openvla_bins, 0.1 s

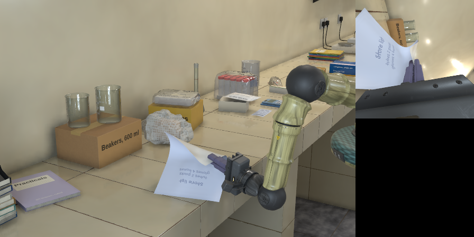R 103 120 1477, -67 -40 62, 4 -86 -51, 2. Camera 638, -1 -96 -28

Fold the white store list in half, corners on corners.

126 129 128 136 133 118 0
